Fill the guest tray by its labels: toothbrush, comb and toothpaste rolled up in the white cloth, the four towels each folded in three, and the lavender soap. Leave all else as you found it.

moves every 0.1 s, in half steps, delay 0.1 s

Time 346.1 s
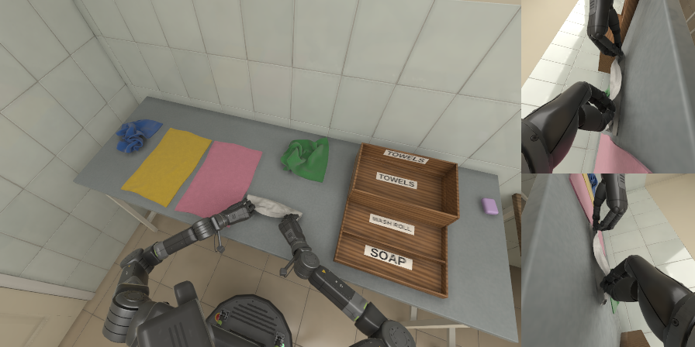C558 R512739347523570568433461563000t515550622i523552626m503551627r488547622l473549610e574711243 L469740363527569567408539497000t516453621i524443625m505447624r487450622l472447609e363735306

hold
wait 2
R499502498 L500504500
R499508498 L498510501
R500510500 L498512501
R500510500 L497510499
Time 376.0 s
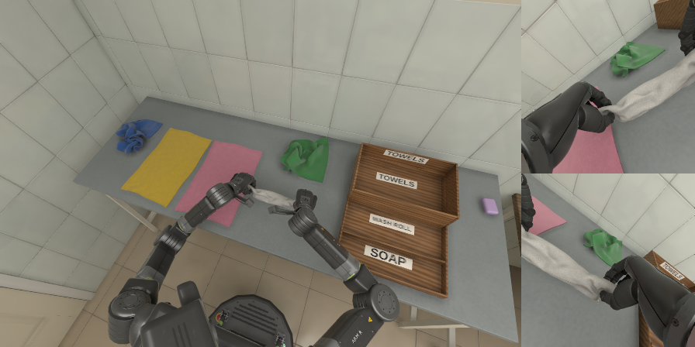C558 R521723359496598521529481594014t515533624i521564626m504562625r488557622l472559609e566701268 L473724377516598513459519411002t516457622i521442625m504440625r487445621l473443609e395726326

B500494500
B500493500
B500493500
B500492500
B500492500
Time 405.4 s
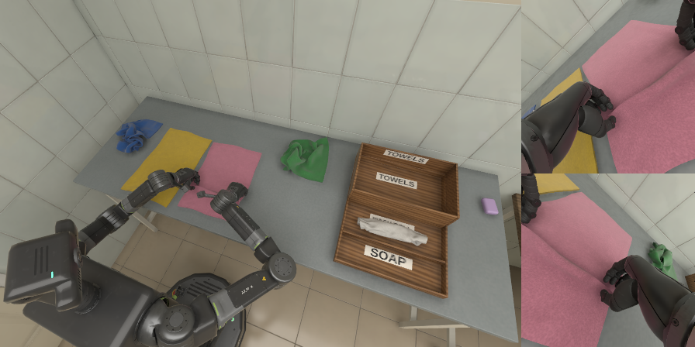C558 R452744379498600504527497596019t516534622i521566624m504569624r487568621l473570610e498707292 L403743397504600500457502410019t516467622i521435624m504431624r487433622l472431609e324732353

Rt499488502i500505501m500502501 Lt499511502i500494501
Rt499490502 Lt500508502i500496501m500497501
Rt500497501i500499500m500499501r500498500l500498500 Lt500499500i500499500m500499500r500504500l500504500
Rt500503500m500500501r500495500l500496500 Lt501491499i500504500m500501500r500506500l500505500
Rt501510498i500495499m500499499r500494500l500494500 Lt501485497i500507499m500503500
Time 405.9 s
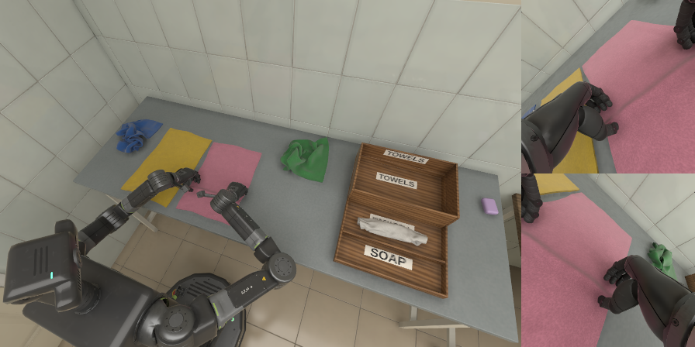C558 R452743379497600503527497596032t515523625i521570625m504571625r487571622l473573610e498707293 L403743397504600500457502410033t515477624i521429625m504429625r487430622l472429609e324732353

Rt501515497i500493499m500497499 Lt502481495i500509498m500505499
Rt502520495i500490498m500495499 Lt502478493i499512497m500507499r500502500l500502500
Rt502517495i500491498m500495499r500499500l500498500 Lt501487496i500508498r500502500l500503500
Rt502518493i499489497m500493499r500497500l500497500 Lt500490497i500507498m500506499r500503500l500504500
Rt501511496i499493498r500496500l500496500 Lt500495499r500503500l500504500
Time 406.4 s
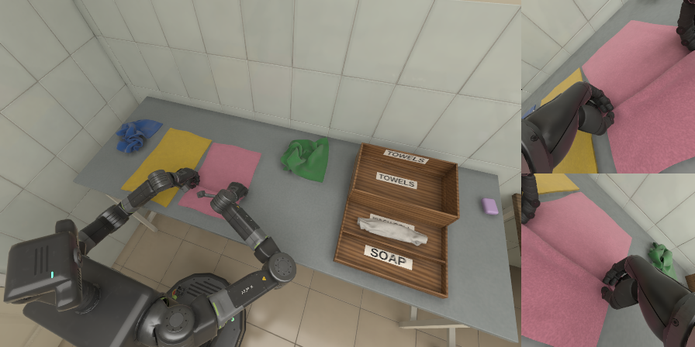C558 R452744379497600503527497596007t517542620i521560624m504567624r488565622l472567610e498707293 L403743397504600500457502410004t517456619i521439623m504435624r487436622l472434610e324732353

Li500506499r500503500l500503500
Ri500493498m500495499r500497500l500497500 Lm500505500r500503500l500503500
Rt501512495i500491497m500494498 Lt500493497i499507498m500505499
R499502498498502501500t501514494i500490497r500498500l500498500 Lt500488495i499510497m500507498r500502500l500502500
Rt501517492i500489496m500493498 Lt501485493i499512496m500508498r500502500
Rt502519491i500487496m500492498l500499500 Lt502482491i500513495l500501500
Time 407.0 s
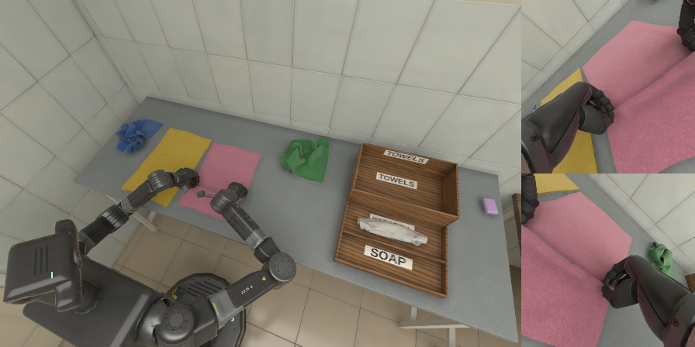C558 R452744379497600503528498596003t517543621i521560624m504564624r488560622l472562610e498707293 L403743397504600500457502410002t517456620i520440624m504438624r487441622l472439609e324732353

Rt502520490i500486495r500498500l500499500 Lt502481491i500514495m500508498r500502500l500502500
Rm501492497l500498500 Lt502481490m500508497
Rt502521489i499485494m501491497r500498500 Lt502481490i499515494m500508497r500502500l500502500
Lt501481490i499516494m501509497r500502500l500502500
Lm501508497
Rr500499500l500499500
Ri499484494 Lt502481491i499517494m500508497r500501500l501501500
R499500498 L497500499
R499496498r500499500 L497496499t502481490r500501500l500501500
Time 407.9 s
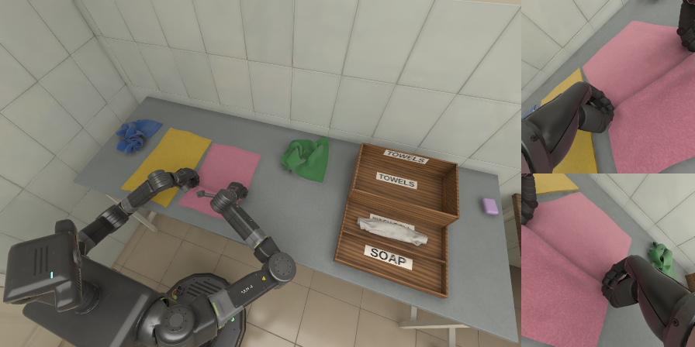C558 R452743379497600503528498596002t517544621i522559624m505562624r488557622l472559610e498707293 L404743397504600500456502410000t517453620i520440625m504441625r487445622l472443610e324732353

R499490498500500500500t502522489m500491497 L498490501t502480489i500518493m501510496r500502500l500502500
R499486498 L498486501
R499482498r500499500l500499500 L500484500502500499500t502484491
R500482500i498483494m500491497 L499482498t503485492i499516494r500501500l500501500
R500480500t502522489r500499500 L499482498t499513507i499500501m500497503r500502500l500503500
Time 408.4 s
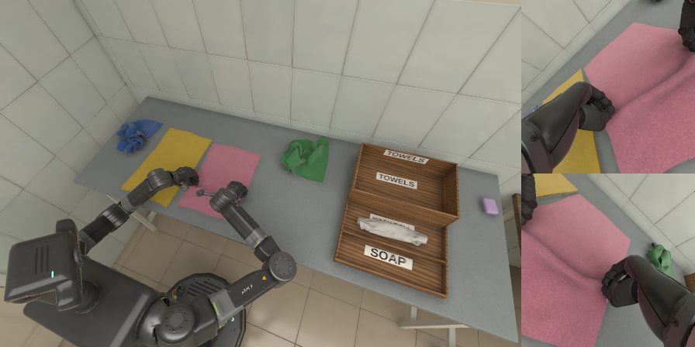C558 R452741379497600503528498596001t517544621i522560625m504561625r488556622l472558610e498706293 L403741398504600500456502410000t516447618i522443625m504447622r487447622l473445610e325731354

R501472502t502523488r500499500 L501474502t499511507i499503501m500500503r500505500l500506500
R501464504i499482493m500491496r500498500l500499500 L501466504t499509505i498505500m500501502r500502500l500502500
R502462506t502524488l500498500 L502460506i499507499m500504500
R499466504 L501466504t501488495i499508497m500503498
R499478503 L501480502t503475489i499514494m500506497
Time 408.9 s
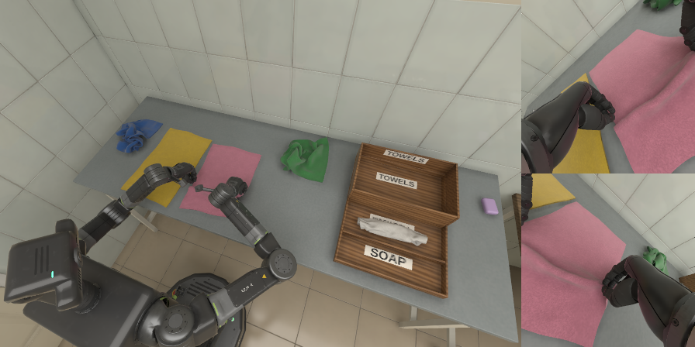C558 R453733380497600503528498596001t516544622i520559625m503560625r488554622l472557610e498703295 L404733399504600500457502410000t515458624i521447626m504448625r487450622l472448610e327728357

Rt503525487m501490496 Lt502482493i499509496m500503498
Ri500481492 Lt502493498i499505498m500501500
Lt501500500i499502499m501500500
Li500502499
R499502498r500499500 L499500496t501500499i500502499m500499500r500499500l500499500
R501516496 L498506488t501504500i500498500m500497500r500496500l500495500
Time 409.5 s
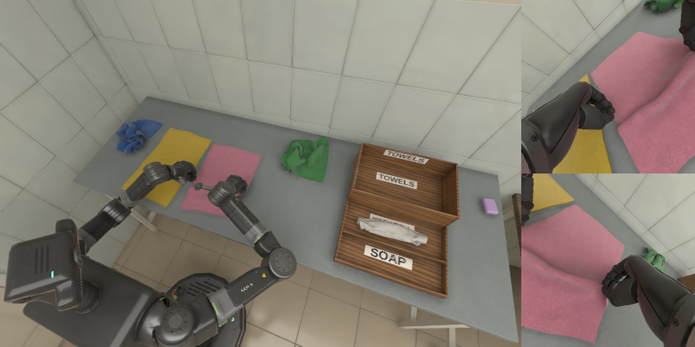C558 R453732380497600503528498596001t516544622i520560625m503560625r488554622l472556610e498702296 L404732399504600500457502410000t514456624i521446626m504448625r487449622l472447610e328727358

R500528492 L498514482t500506500m500497500r500495500
R500532492 L498516480t500513501i500490501m500491501r500493499l500492500
R500526494t503522489i500483494m501492497r500502500l500501500 L498516480t500507500i500496500m500496500r500495500l500495500
R500516494t501504497i501496498m501503499r499510501l499510502 L498520486t500509500i500492500m500492500r500491500l500494500
R501508496t499478503i501515500m500513500r500520501l499519502 L497522490t501510500i500491499m500490500r500491500l500492500
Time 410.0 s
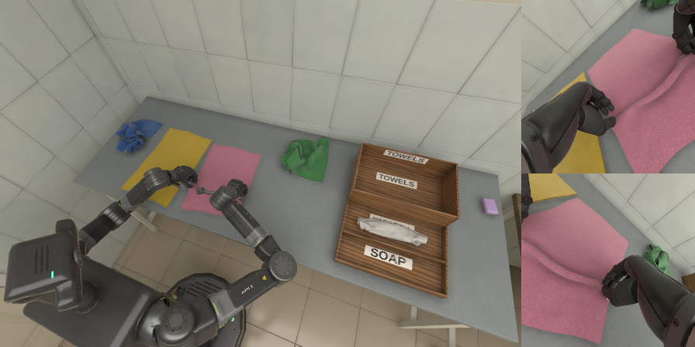C558 R453739379497600503527498596001t516544622i520560626m504561626r487556622l472558610e498706293 L404737394504600500456502410012t514467624i521439626m504440625r487441621l472439610e326731355

R499508498t498465503i501524500m500518500r500523500l500522500 L499518496t501515501i500486500m500484500r500486500l500487500
R499510498t499464502i500526500m500516500r501522499l499519498 L499514498t500518501i500483500m500483500r500484500l499485501
R499512498t500480500i500514500m500514500r500514499l501514498 L497514499t500518500i500482500m500482500r500481500l499479500
R499512498t500494500i500504500m500508500l501508499 L497514499i500488500r500487500l500485499
R499512498 L499516498r500491500
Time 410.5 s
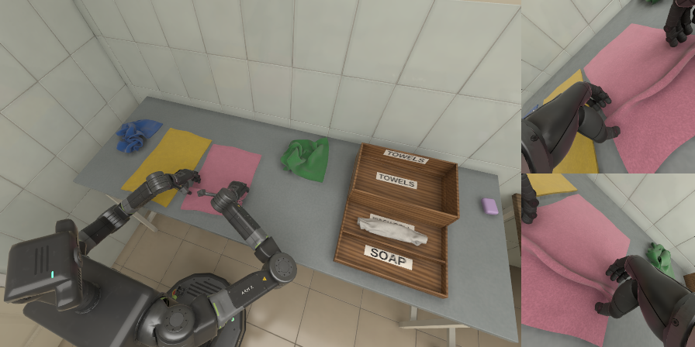C558 R453742379497600503528498596061t515508624i521585625m504583625r487584622l471586610e498707292 L404742394504600500457502410060t515490624i521415626m504416625r487417621l471413610e325733353

R499508498t500501500m500501500 L499514498t500503500
R499504498
Ll500498499
hold
Ll500498499
R497500499t500503500r500497500l501497500 L498500501t500499500r500503500l499498499
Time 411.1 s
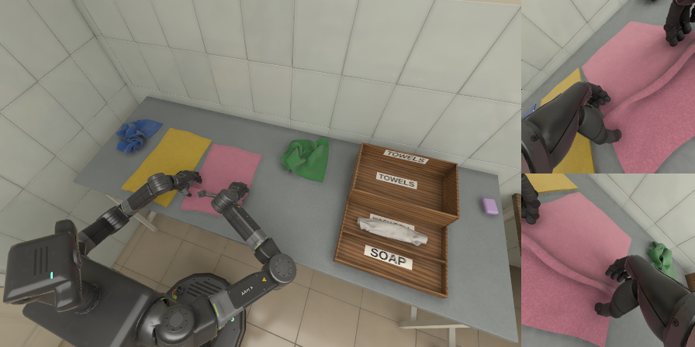C558 R453743379497600503528498596061t515508624i521585626m504584625r487585622l472587610e498708292 L404743394504600500457502410063t515492624i521414626m504414625r487413621l474416611e324733352

R497496497t500509500i500496500m500498500r500495500l501494500 L498494501t500492500i500503500m500502500r500506500l499500499
R499492496t501516499i500493500m500496500r500495500 L500492500t501485499i500506500m500504500l499500498
Rt501519498i500491499m500494499r500496500 L500494500t501481498i500509499m500505499
Rt501516498i500490499m500493499r500495500l500496500 L500496500t501484498i500510499m500507499r500504500l499502498
Rt500511498i500491499m500492499r500493500l500494500 Lt500487498i500510499m500508499r500507500l499505499
R497498497t499492502i500500501m500500501r500499500l500501500 Lt499506502i500500501m500500501r500501500l500501500
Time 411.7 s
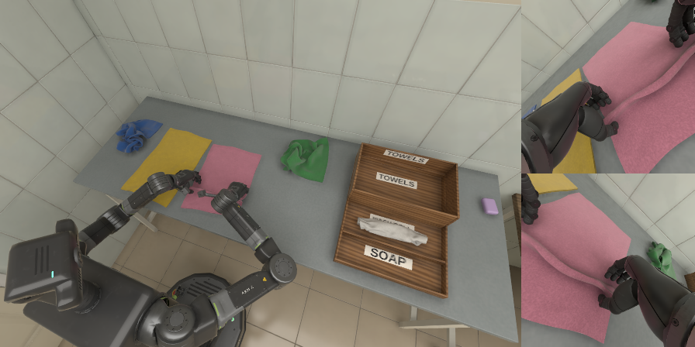C558 R453743378497600503528498596032t516529623i521574625m504577624r487577622l473579610e498707292 L404742394504600500457502410035t516473623i521425625m504420624r487420622l473419609e325733353

Rt499489502i500502501m500498501r500499500l500499500 Lt499509502i500501501m500503501r500504500l500504500
Rt499491502i500501501m500500501r500498500l500501499 Lm500504501r500503500
Rt500501500i500498500m500499500r500494500l500495499
Rt500508499i500496499m500499499l500494500
R497498497t501514497i500493498m500497499r500496500l500494500 L497502499
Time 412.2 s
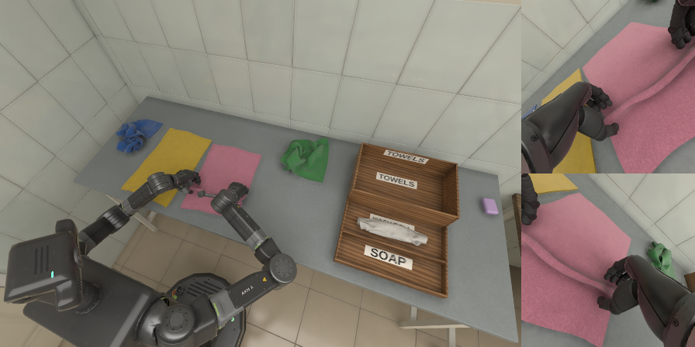C558 R453743378497600503528498596037t515521624i521573626m504575625r487573622l473577609e498707292 L404742394504600500457502410038t515479624i521427626m504426625r487426622l473424609e325733353

Rt501517496i500491498m500496499 L497508499t500498500i500502500m500502500r500502500l500502500
Rm500496500r500498500l500498500 Lt500496499i500503499r500507500l500507500
R499500498t499492502i500501501m500498501r500499500 Lt501490498i500506499m500502499
Rm500497501 Lt501484497i500508498m500504499r500505500l500505500
R500500500t499494502i500502501m500501500r500497500l500497500 L500502500t501484497i500508499m500504499
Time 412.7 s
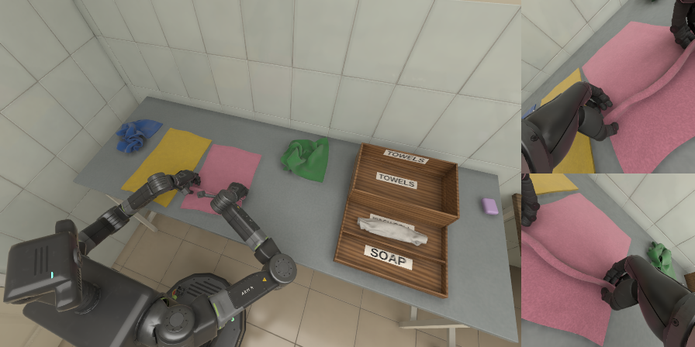C558 R453743378497600503528498596019t516534622i521565624m504571625r487568622l473570609e498708292 L404743394504600500457502410029t516474623i521431625m504429625r487432622l472430609e325733352

Rt501507499i500497500m500499500 Li500507498m500504499r500502500l500502500
Rt501515496i500493498m500498499l500497500 Lt500492498i500506499m500504500r500503500l500504500
R497500499t501515496i500493498m500497499r500498500l500498500 Lt500495499i500506499m500504500r500504500l500504500
Ri500494499m500496499r500498500l500498500 Ll500504500
Rr500498500l500498500 Lt500496499i500504500m500504500r500503500l500503500
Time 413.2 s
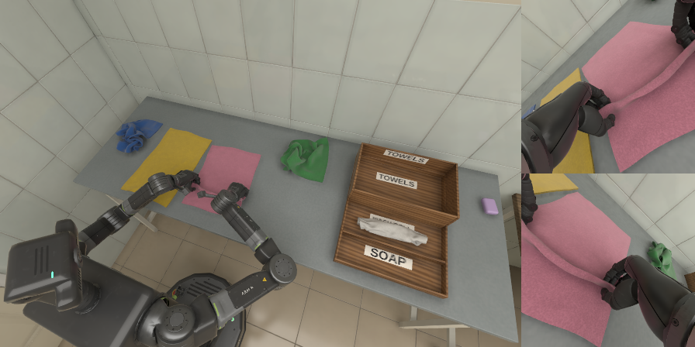C558 R453743378497600503528498596009t516541621i521561623m504568624r487565622l473567609e498708292 L404744395504600500457502410009t516461621i521439624m504434624r487436622l472434609e325733352

R499498498t501504499r500498500l500498500 Li499504500m500504500r500503500l500503500
Rt501506499i500496499m500498500r500498500l500498500 Lt500495498i499505499r500503500
Ri500495499m500498500r500497500l500498500 Lt500494498m500504499r500503500l500502500
Rt501506498m500498500l500498500 Lt500493498i500505498m500504499l500502500
Rt500507498i499493499m500497500r500497500l500497500 Lr500502500
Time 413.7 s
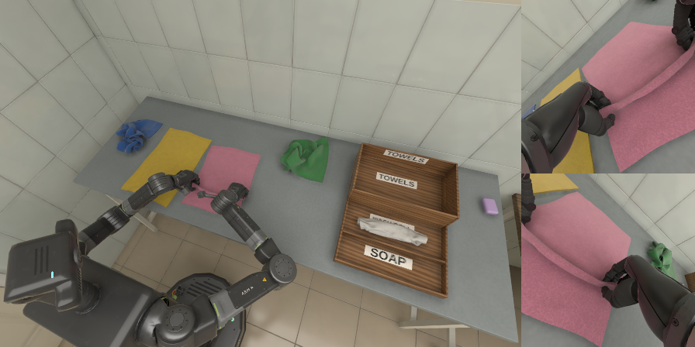C558 R453743378497600503528498596004t516543622i521560625m504564624r487561622l472563609e498708292 L404744395504600500457502410006t516460621i521441624m504438624r487441622l472439609e325733352

Rt500507497i499493498 Li500505499l500502500
Rt500508497r500498500 Lt500493498m500503500
Rt501509497i500492498m500498500r500498500l500498500 Li500506499r500501500
Lt500492497i500506498m500504499r500501500l500501500
Lt500491497i500507498m500504499r500502500l500501500
Rt501510496i499491497m500498499r500498499l500499500 Lm500504499l500502500
Rr500497499l500499500
Rm500498499 Li500507498m500504499r500501500
hold
Lt500490497i499508498
hold
R499492498 L497494499m500504499r500501500l500501500
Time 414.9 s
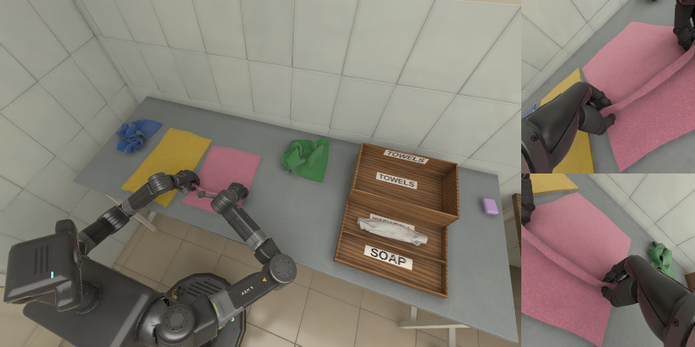C558 R453743378497600503528498596003t516542622i521560625m504561624r487557621l472559609e498708292 L404743395504600500457502410004t517460622i521442625m504441625r487445622l472443609e325733352

R499488498 L497490499t500489496i500509497l500502500
R499484498 L498486501m500504499r500502500
R497484499 L500484500
R497484499 L500482500t501488496
R498484501 L500480500i499510497
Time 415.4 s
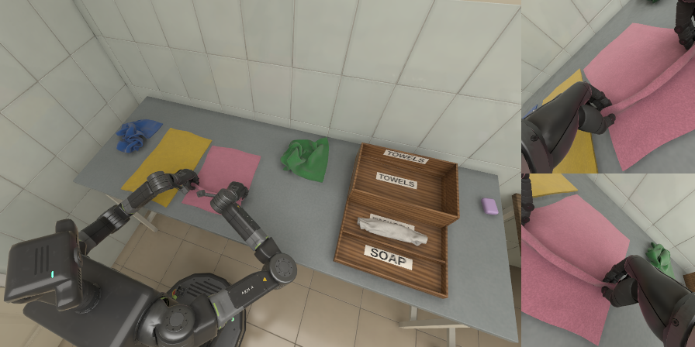C558 R453741378497600503528498596003t516542622i521560625m504561624r487557621l472559609e498707292 L404741395504600500457502410003t516460623i521442625m504443625r487447622l472445609e326732353

R501474502 L501472504l500501500
R501466502 L502466506m501504499r500501500
R501460504 L502462506i499511496
R501460504e503476510 L502460506t500487495
R501460504 L502460506r500501500l500501500
